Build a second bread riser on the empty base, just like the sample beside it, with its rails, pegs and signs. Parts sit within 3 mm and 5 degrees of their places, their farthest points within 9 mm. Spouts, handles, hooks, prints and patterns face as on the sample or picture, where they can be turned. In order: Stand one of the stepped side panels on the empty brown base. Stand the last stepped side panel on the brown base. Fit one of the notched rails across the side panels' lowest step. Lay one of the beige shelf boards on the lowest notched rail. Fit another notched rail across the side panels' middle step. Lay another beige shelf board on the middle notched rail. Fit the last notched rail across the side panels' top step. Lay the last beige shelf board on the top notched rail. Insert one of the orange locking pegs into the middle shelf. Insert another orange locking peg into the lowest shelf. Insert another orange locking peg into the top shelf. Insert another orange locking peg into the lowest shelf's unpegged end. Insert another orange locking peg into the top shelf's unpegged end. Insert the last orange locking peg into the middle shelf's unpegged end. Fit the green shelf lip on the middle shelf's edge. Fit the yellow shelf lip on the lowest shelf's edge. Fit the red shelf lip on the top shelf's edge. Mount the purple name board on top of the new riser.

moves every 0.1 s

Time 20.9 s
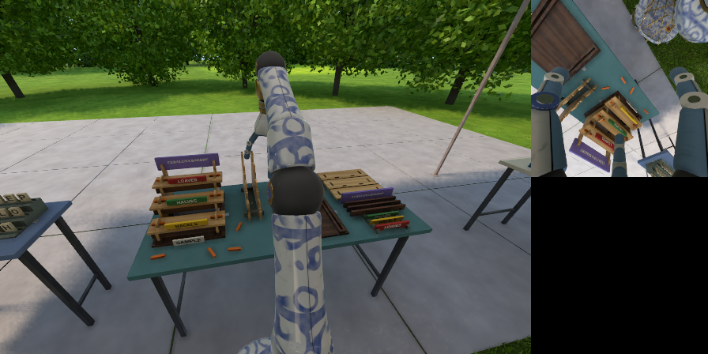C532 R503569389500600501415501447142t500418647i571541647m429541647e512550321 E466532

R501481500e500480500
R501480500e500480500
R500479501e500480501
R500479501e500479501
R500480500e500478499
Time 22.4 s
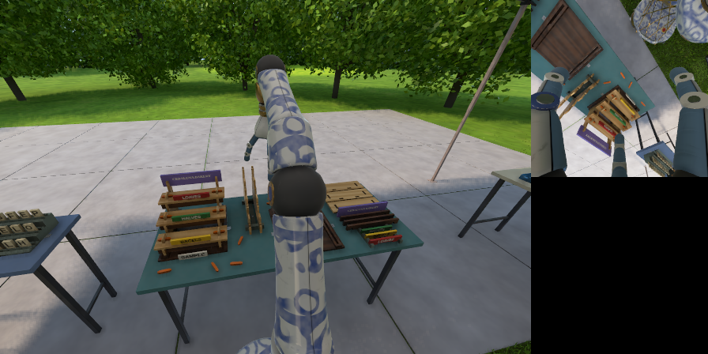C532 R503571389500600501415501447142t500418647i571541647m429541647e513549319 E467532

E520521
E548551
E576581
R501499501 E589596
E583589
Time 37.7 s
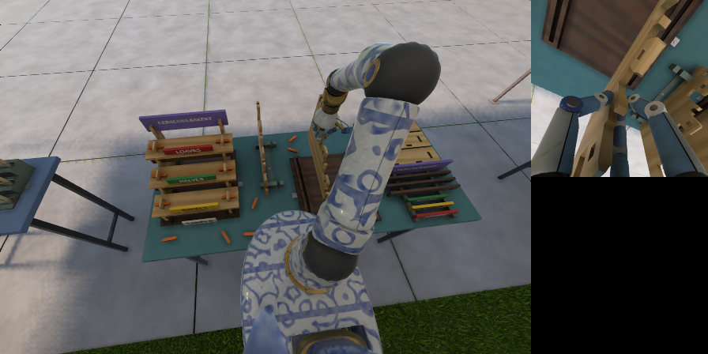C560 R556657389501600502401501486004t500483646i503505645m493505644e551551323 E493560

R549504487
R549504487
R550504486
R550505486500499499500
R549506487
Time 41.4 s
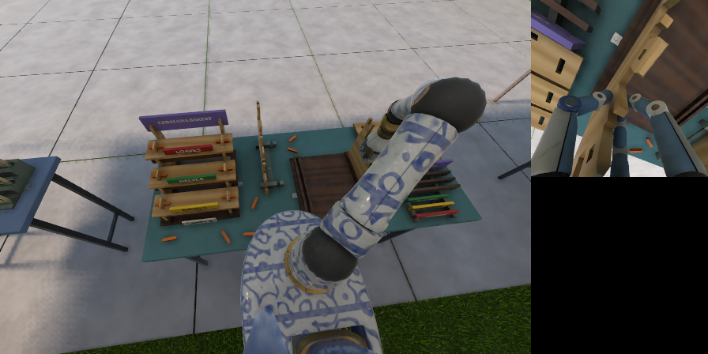C560 R609674375502600499401502484010t500481646i505507646m491506645e577563321 E493560

R500489501t500498499i501501499m499501499
R500481501t500491500i512506500m491505501
R500475501t500485500i523510500m485508501
R500473501t500486501i522509501m484508502
R499473501t500494501i513505501m488506501
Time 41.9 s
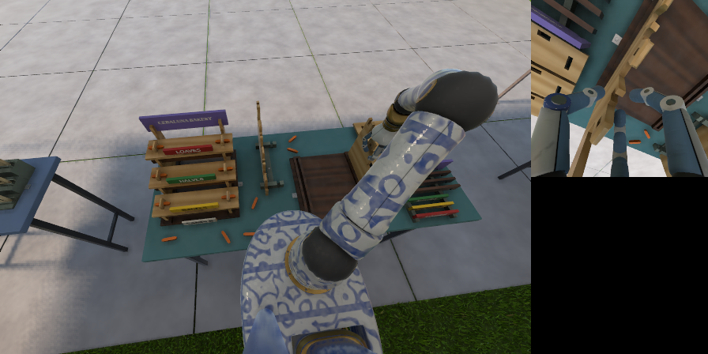C560 R609662375502600499401502484042t500466646i524515646m478513646e574558317 E493560

R494471500t500500501
R486470500t500502500
R472472504
R460479507
R452488510
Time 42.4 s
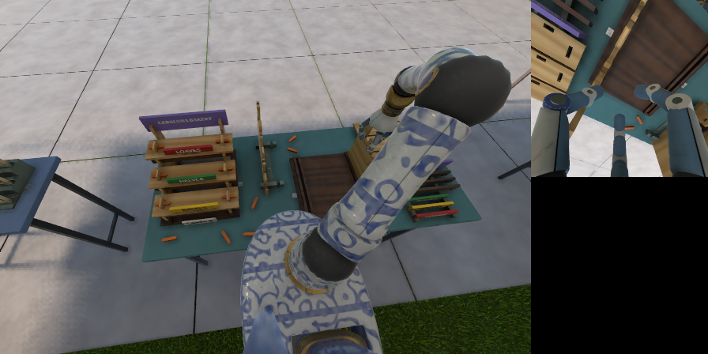C560 R598647376502600499401502484050t500467647i528516646m472516646e565549312 E493560

R449495512
R448499514500501501500
R448501514
R447503514
R448504514
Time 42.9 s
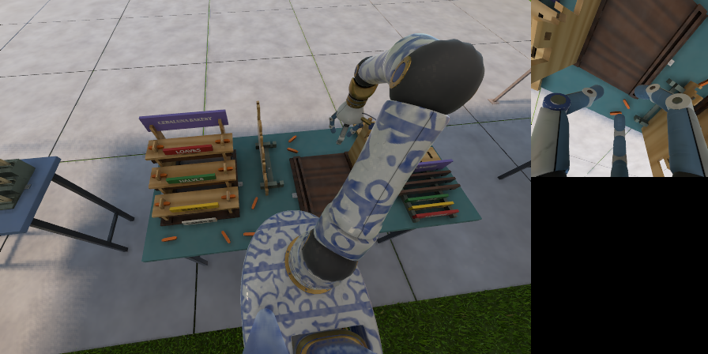C560 R569645382502600499401502485050t500467647i528516646m472516646e554546314 E493560

R448503515500501501500
R448503515
R448504514
R447504514
R448504514501501500500
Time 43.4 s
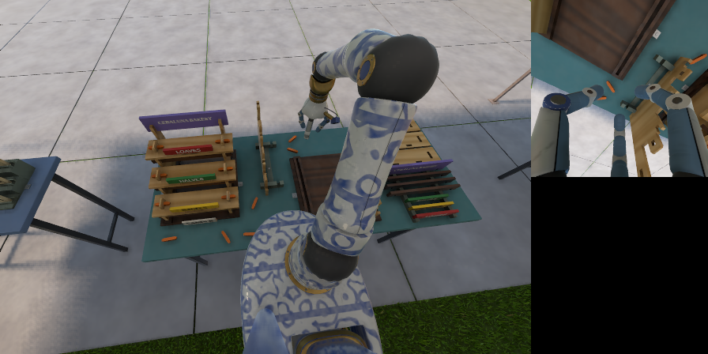C560 R540646390501600499401501486050t500467647i528516646m472516646e544548320 E493560

R448504514
R448505514
R449506514500500501500
R449508514
R449510514501501501500
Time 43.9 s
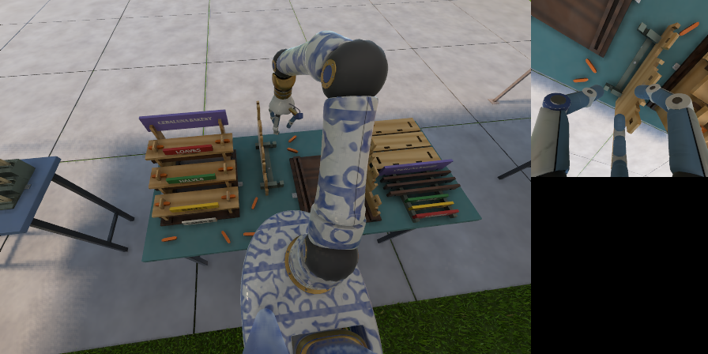C560 R512648397501600500401501487050t500467647i528516646m472516646e533553328 E493560

R454514513
R462516511
R475513508
R485510505
R493506502
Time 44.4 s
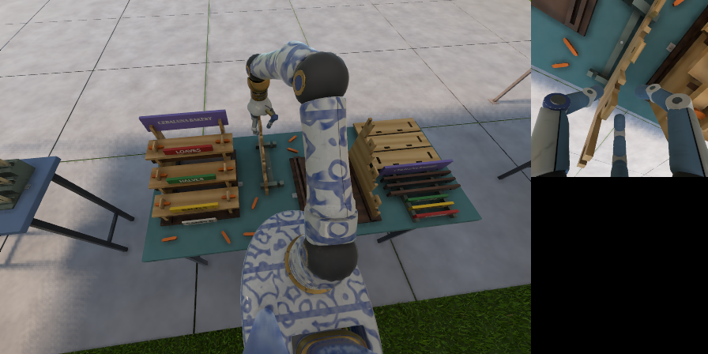C560 R495654401501600501401501488050t500467647i528516646m472517646e524561334 E493560

hold
hold
hold
hold
R500508501t500505500i496498500m504498500
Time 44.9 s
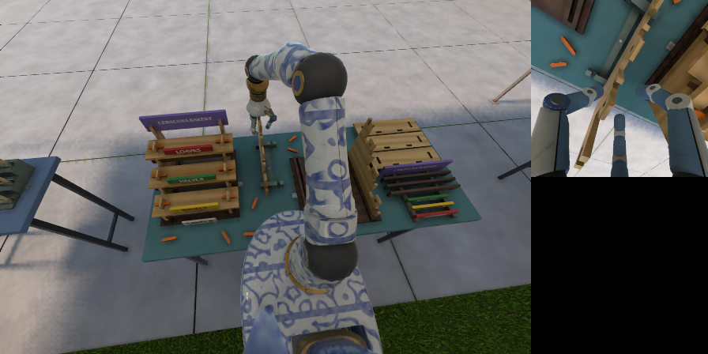C560 R493655402500600501401501488049t500467647i528516646m472516646e524561335 E493560

R500515501
R500523502t500505500i496498500m504498500
R500529502t500505500i496498500m504497500
R500531501t500505500i496498500m504497500
R500528501t500505500i496497500m504497500
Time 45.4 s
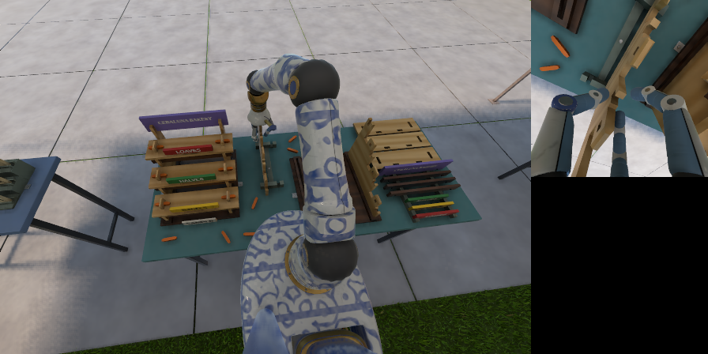C560 R494667402501600501401501488035t500475646i522513646m478513646e523566338 E493560

R500523501t500505500i496497500m504498500
R500517501t500505500i496497500m504498500
R500510501t500505500i496498500m504498500
R500505501t500505500i496498500m504498500
Rt500505500i496498500m504498500
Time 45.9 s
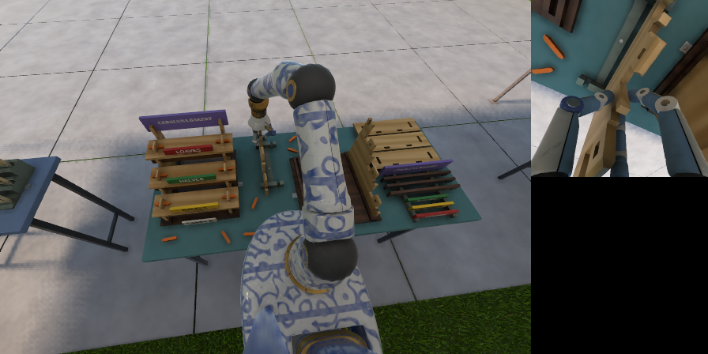C560 R494674402500600501401501488020t500483647i516510647m484510647e522570341 E493560

Rt500503500i496497500m504498500
R500502501t500499500i495497500m500499500
Ri495496500m499500500
Ri494496499
Ri494496499
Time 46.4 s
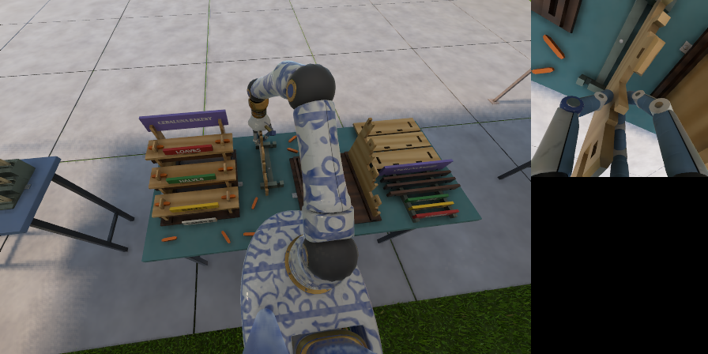C560 R494674402500600501401501488017t500482647i511507648m484509647e522570341 E493560

Ri494496499
Ri494496499
Rt500503499i498497498m502499499
Rt500514493i485490489m516491491
Rt500525486i474483476m528484480
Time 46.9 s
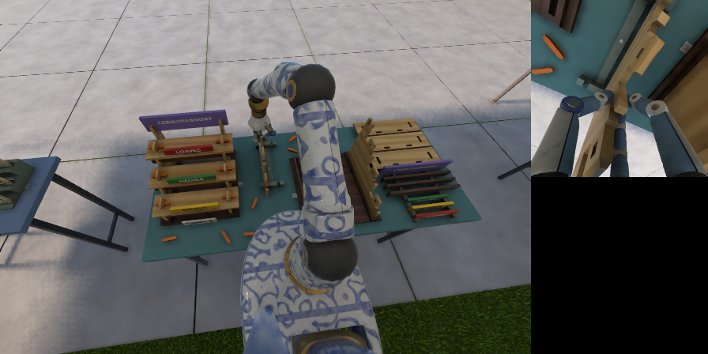C560 R494674402500600501401501488007t500483646i504506645m491506644e522570341 E493560

R499502501t500531481i468478468m531482474
Ri472479471
Rt500529481
hold
Ri473478472
hold
R500500501
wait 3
R500496501
